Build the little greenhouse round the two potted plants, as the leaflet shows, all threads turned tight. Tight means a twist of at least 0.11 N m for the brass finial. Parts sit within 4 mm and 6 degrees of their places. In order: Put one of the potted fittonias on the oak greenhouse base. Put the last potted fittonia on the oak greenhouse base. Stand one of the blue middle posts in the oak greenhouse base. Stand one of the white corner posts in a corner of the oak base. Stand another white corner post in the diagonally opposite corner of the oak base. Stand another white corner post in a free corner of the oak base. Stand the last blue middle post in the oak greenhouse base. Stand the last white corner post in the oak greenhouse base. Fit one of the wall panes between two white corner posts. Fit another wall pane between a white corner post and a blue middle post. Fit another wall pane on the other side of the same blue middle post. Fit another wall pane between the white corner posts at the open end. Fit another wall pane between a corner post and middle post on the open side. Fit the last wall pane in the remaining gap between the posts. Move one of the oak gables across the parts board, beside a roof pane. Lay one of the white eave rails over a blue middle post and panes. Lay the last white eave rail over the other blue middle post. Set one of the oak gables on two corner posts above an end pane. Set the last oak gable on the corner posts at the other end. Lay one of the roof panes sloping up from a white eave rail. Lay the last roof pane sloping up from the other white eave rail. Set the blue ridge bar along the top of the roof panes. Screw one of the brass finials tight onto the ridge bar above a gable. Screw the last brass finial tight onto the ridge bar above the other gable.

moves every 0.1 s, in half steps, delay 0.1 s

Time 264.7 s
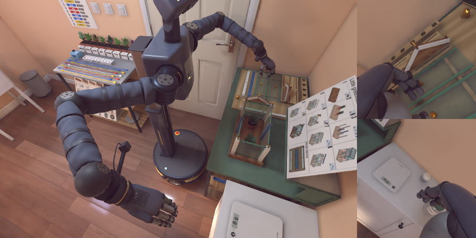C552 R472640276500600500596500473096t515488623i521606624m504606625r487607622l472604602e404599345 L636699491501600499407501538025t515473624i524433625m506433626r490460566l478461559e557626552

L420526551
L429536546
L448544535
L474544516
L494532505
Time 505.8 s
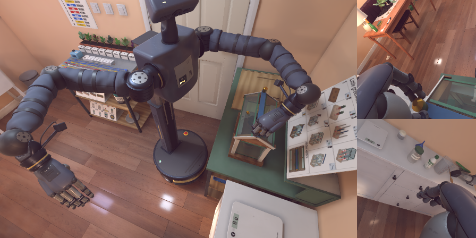C552 R407640292500600500577500436096t515488623i521606624m504606625r487607622l472604602e372598383 L576659350495600504592503538018t515472625i524441626m506438626r490460566l478461560e599615432

Lt502478493i498506497m500506496r500500497
Lt502479493i498509497m500509496l501499497
Lr500500497
Lm499510496r500500497l501500497
L500498500500514500500l500500498
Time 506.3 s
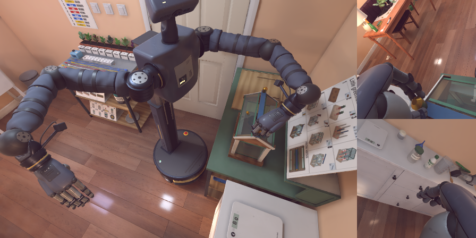C552 R407640292500600500577500436096t515488623i521606624m504606625r487607622l472604602e372598383 L576659350495600504592503538015t515468624i524440625m506437625r490460562l479460557e599615432

L500498500500540500500r500500497l500500498
L499498498500560500500l500500498
L497498497502568499500
L497498500502554499500t497481493i498510496m501508497r500499498l500499498
L498498501500528500500
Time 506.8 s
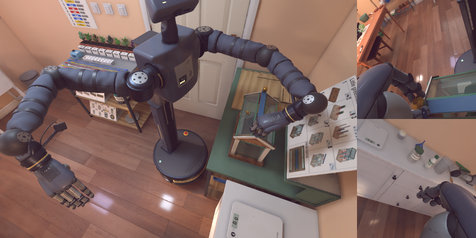C552 R407640292500600500577500436096t515488623i521606624m504606625r487607622l472604602e372598383 L576659350498600506600503496013t521467624i524439626m505439624r490460559l479460553e593616420

Lt493482494m501506498r500499498l500499498
hold
hold
Lt492482493m500506497r499499499l500499499
hold
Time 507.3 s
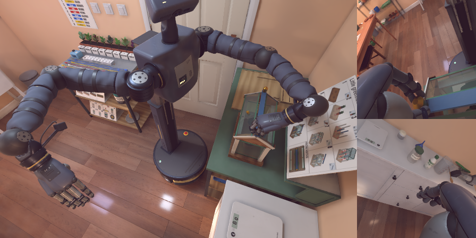C552 R407640292500600500577500436096t515488623i521606624m504606625r487607622l472604602e372598383 L576659350498600506599503490014t521467624i523438626m506439625r490459557l478459551e590615417

Lt491482493r500498499
hold
Lt495488496i499508497m500504498r500499500
Lt499496499i500502499m500502499r500501500
Lt501501500i500499500m500499500
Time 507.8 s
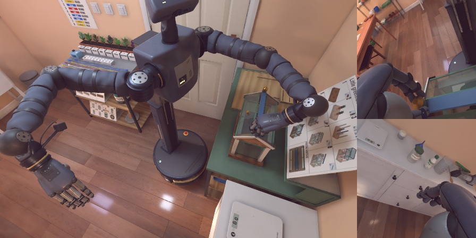C552 R407640292500600500577500436096t515488623i521606624m504606625r487607622l472604602e372598383 L576659350498600506599503490014t519467624i523438625m505439625r490457556l478458551e590615417

Lt501502500i500498500m500498500
Lt500503500i499497500m500497500
Lt500504500i500496500m500496500r499500501l500500501
Lt497508500i500494500m500493500r500501504l500500503
Lt496506500r500501503l500501503
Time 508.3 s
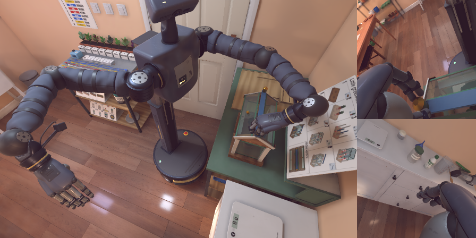C552 R407640292500600500577500436096t515488623i521606624m504606625r487607622l472604602e372598383 L576659350498600506599503489023t520472624i523433626m505434625r490458556l478458551e590615417

Lm501496501r500501506l501502505
Lr500501505l501501503
Lt499500500r500500503l501502504
Lt499500500r500500502l501501503
Lr500500502
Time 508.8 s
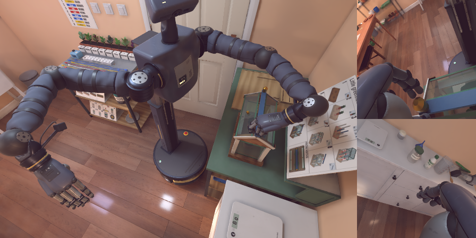C552 R407640292500600500577500436096t515488623i521606624m504606625r487607622l472604602e372598383 L576659350498600506599503489033t516477624i523430626m506429626r490460563l479461557e590615417

Ll500500502
Lr500500502
hold
hold
L500500500
L500502500
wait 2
L500496500
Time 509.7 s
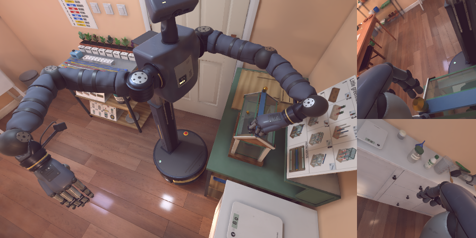C552 R406640292500600500577500436096t515488623i521606624m504606625r487607622l472604602e372598383 L576659350498600506599503489033t515477624i523430626m506429626r490460566l478461560e590615417

Re501500502 L500482500t500509500i500491500m500491500e500482500
L498466501
L495448512
L488440526
L480444551
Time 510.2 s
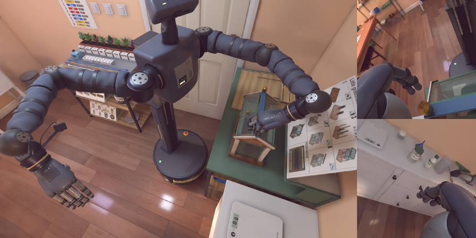C552 R406640292500600500577500436096t515488623i521606624m504606625r487607622l472604602e372598383 L575652350498600506599503489049t515485625i523421626m506421626r490460566l478461560e590611418

L472454570e542480569
L467464582500500500500e542486576
L464470585e537488576
L464474582e530492571
L467478574e523492562
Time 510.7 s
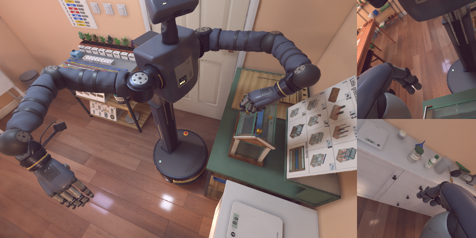C552 R407640292500600500577500436096t515488623i521606624m504606625r487607622l472604602e372598383 L568640368499600506599502489051t515486624i523421626m506420626r490460566l478461560e600606435

L475484557
L483488540
L492494519
hold
L500502500
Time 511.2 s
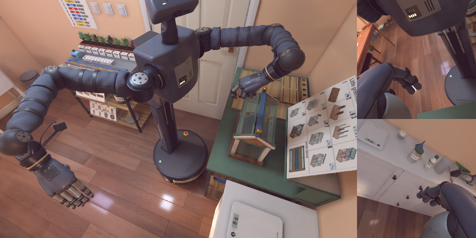C552 R406640292500600500577500436096t515488623i521606624m504606625r487607622l472604602e372598383 L562636382499600506599502489051t515486624i523421626m506420626r490460566l478461560e604605446

hold
hold
hold
hold
hold
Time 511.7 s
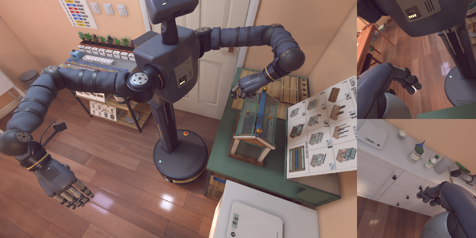C552 R407640292500600500577500436096t515488623i521606624m504606625r487607622l472604602e372598383 L562636382498600506599502489051t515486624i523421626m506420626r490460566l478461560e604605446

hold
hold
hold
hold
hold
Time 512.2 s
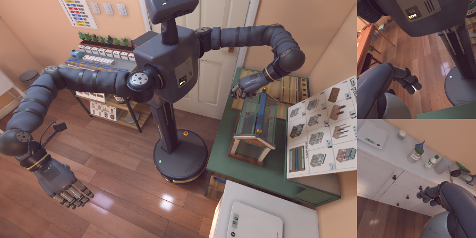C552 R407640292500600500577500436096t515488623i521606624m504606625r487607622l472604602e372598383 L562637382498600506599502489051t515486624i523421626m506420626r490460566l478461560e604605446

done
